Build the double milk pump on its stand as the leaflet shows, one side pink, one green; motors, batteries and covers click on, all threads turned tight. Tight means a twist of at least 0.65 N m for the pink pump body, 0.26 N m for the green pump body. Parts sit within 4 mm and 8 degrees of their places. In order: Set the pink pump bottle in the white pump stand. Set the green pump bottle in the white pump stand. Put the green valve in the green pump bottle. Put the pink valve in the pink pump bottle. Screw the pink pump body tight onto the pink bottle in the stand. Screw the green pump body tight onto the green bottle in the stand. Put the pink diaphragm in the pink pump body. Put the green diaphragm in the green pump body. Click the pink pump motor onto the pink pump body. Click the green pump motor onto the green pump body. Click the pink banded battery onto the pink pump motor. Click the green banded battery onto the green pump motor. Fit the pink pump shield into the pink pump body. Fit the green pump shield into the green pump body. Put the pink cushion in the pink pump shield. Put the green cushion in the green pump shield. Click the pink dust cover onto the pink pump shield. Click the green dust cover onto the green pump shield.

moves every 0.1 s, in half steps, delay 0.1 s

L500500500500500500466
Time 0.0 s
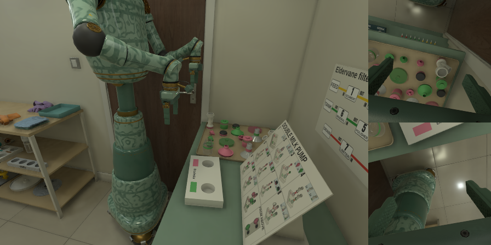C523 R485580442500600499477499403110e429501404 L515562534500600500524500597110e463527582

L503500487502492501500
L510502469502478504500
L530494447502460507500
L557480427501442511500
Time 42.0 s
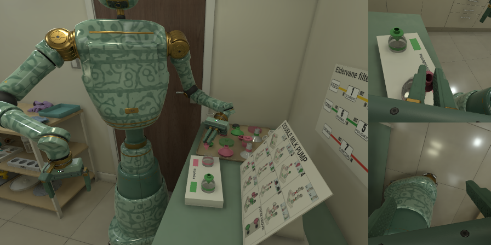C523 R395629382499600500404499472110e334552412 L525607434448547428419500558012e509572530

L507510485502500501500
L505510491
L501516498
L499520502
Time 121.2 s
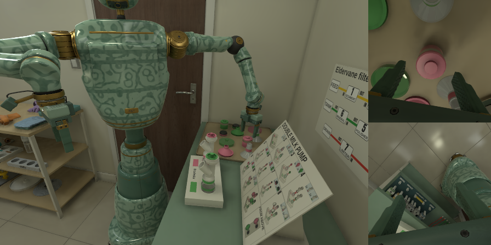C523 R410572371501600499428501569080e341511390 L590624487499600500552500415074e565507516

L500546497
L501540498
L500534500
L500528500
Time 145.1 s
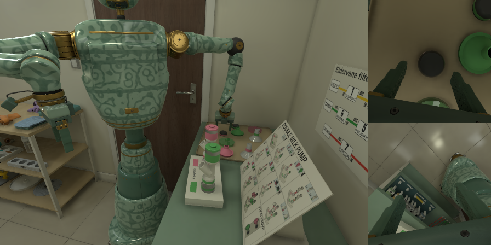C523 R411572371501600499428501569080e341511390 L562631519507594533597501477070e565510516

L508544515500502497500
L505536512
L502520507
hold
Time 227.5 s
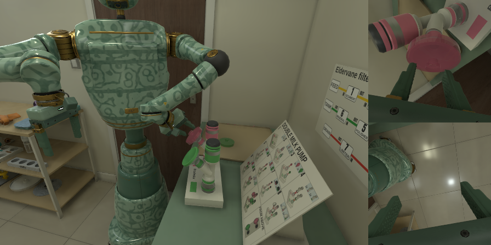C523 R410572371501600501477501403094e341519391 L503589435563559551430571505042e526518426

L461516595477446491500e527522521
L470532624470434485500e553538540
L482540635469428481500e562544553
L495546635468426476500e570542565
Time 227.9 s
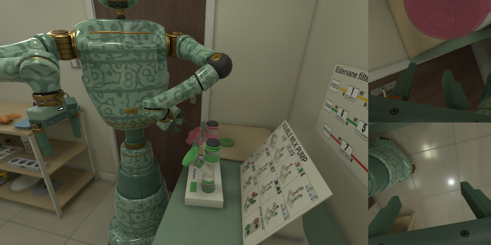C523 R411572371501600501477501403094e341519391 L496595459544565562445574461042e535524433

L506548631469426471500e573540578
L526550624470426467500e577536595
L545552614470428464500e587536629
L567554597471432460500e590530666
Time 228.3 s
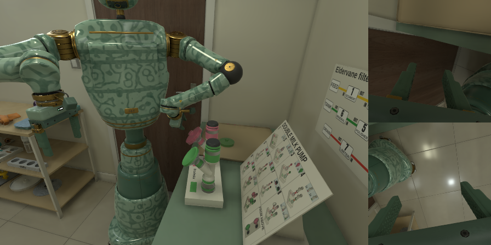C523 R410572371501600501477501403094e341519391 L501607485525572565494568427042e551533453

L589554578471434457500e578506682
L609550554472438455500e560472661
L623544528472440455500
L629540502472444455500
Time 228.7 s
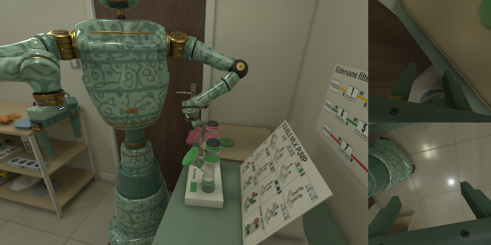C523 R410572371501600501477501403094e341519391 L524618497519578560550545426042e564529487

L631536485475448455500
L628530473477454456500
L622528465477460459500
L594522467481470470500
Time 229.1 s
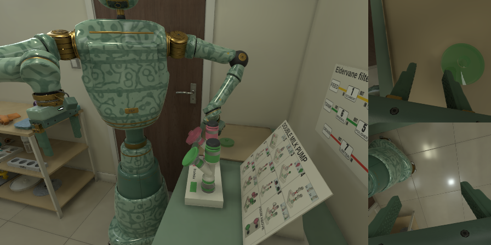C523 R410572371501600501477501403094e341519391 L551625492524581553583512445042e566522497

L562518477486482480500
L530510486493492489500
hold
hold
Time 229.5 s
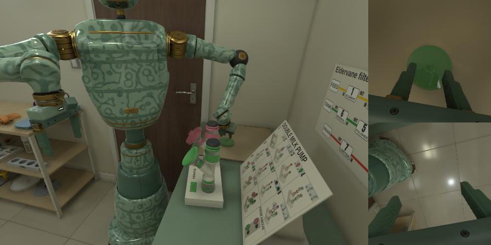C523 R410572371501600501477501403094e341519391 L560627489527582550588501453042e566522497

hold
hold
hold
L507518511498500499500
L513536519
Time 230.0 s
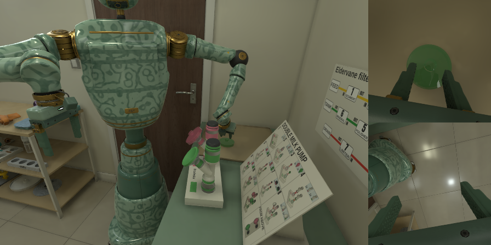C523 R410572371501600501477501403094e341519391 L560627489527582550588500452042e566523497

L513538522
L511530518497500500500
L507516511
hold
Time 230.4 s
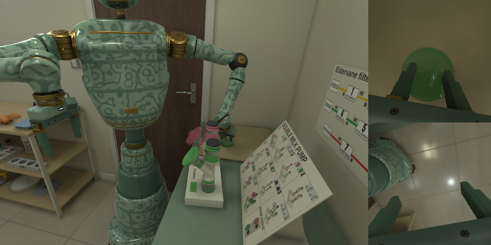C523 R410572371501600501477501403094e341519391 L563635493527583549588499452042e566526496

hold
L500498500500500500460
L500500500500500500460
L499500502500500500470
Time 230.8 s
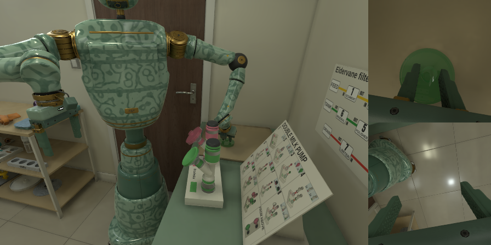C523 R410572371501600501477501403094e341519391 L563635493527583549588499452022e566526496

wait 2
L500500500
L500498500
L500484500
L500468497502506501500
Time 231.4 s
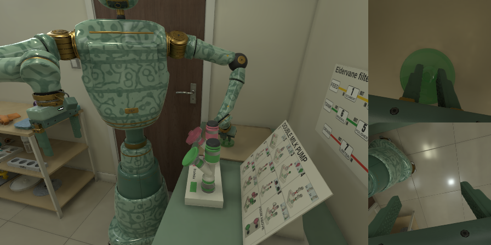C523 R410572371501600501477501403094e341519391 L563634493527583549588499452022e566525497

L506448481505528512500
L510432461510556522500
L513422445514576527500
L512418434515586531500
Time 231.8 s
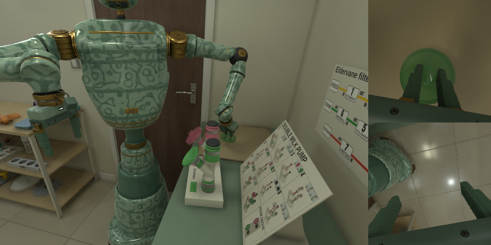C523 R410572371501600501477501403094e341519391 L565620486533584543564514425022e567517503

L508416426517592530500
L506420421516592527500
L502422418518592526500
L497426414517594523500
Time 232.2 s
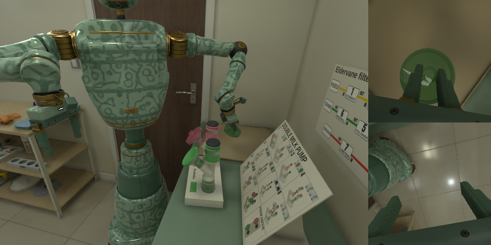C523 R410572371501600501477501403094e341519391 L566603470539587529499532405022e567512508

L491428408517594520500
L487430405516594519500
L479432401514594517500
L471434399511594515500
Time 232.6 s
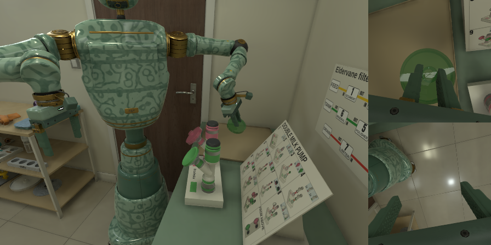C523 R410572371500600501477501403094e341519391 L563587450542590511435538434022e567510505

L462436397508592512500e505492460
L453436394506590508500
L442440393503588505500
L431446396500584503500
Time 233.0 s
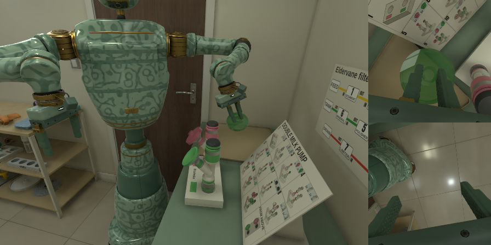C523 R410572371500600501477501403094e341519391 L553574427536593490407536491022e568509495

L418452402498578499500
L410458408498574496500
L400472417501568493500e484494405
L389484427502562491500
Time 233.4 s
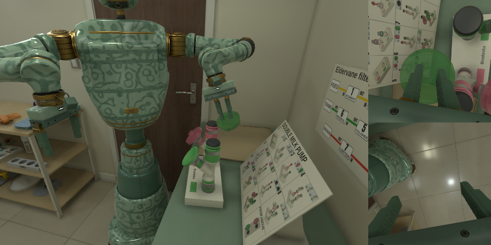C523 R410572371500600501477501403094e341519391 L534565407529592472417538541022e566508477

L383506443508560488500
L385530460512560486500
L400560475517560486500
L420582489519558487500
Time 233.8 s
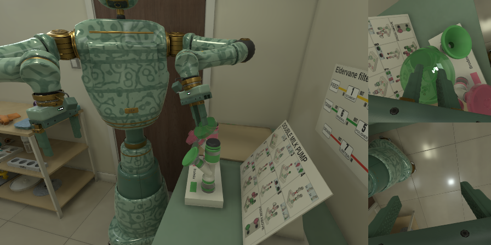C523 R410572371500600501477501403094e341519391 L510571397525592469448540576022e557512454

L450578500515544492500
L475560505510528495500
L492532506
L499512504501504498500
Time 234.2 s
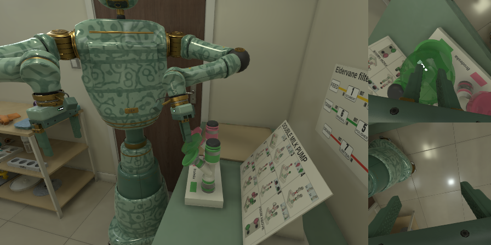C523 R410572371501600501477501403094e341519391 L503584397522593470470535588022e552520449

hold
hold
L490512497498500490500
L480522493496502480500
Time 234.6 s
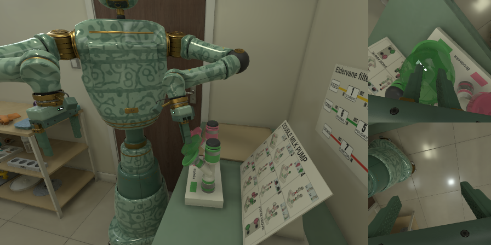C523 R410572371500600501477501403094e341519391 L502585397525592470471536589022e551520447

L474526491494502476500
L477522491494502476500
L481520494496502480500
L485516495496502486500
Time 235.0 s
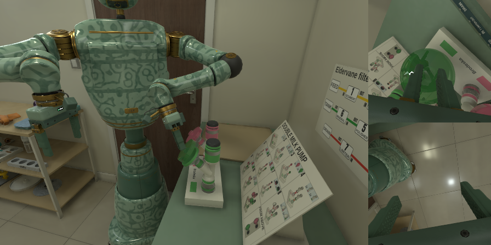C523 R410572371501600501477501403094e341519391 L497590395539586466479544587022e541524438

L491510498498502490500
L496506499
L506508500
L514512499
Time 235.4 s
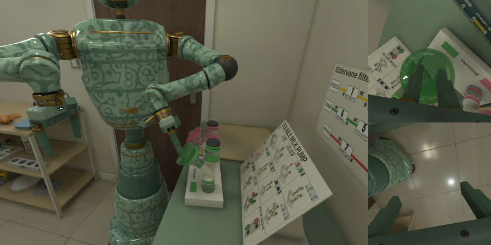C523 R410572371501600501477501403094e341519391 L496592394543583465482546587022e538525436

L514508499
L508500499
L508494499500500506500
L513492500501500511500
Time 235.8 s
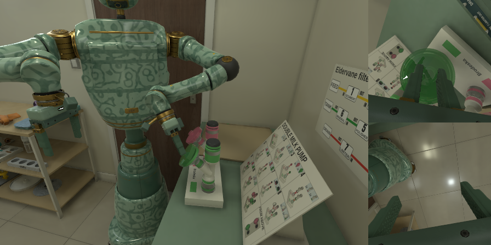C523 R410572371501600501477501403094e341519391 L499593394541584465481545587022e541525438

L517496501502500520500
L517500501502500525500
L514504502504500527500
L510504501502502523500
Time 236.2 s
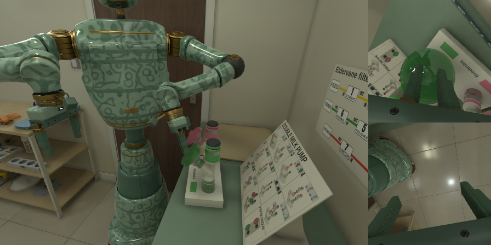C523 R410572371501600501477501403094e341519391 L502593394527591467474540588022e549525446

L507502501501500514500
hold
hold
hold
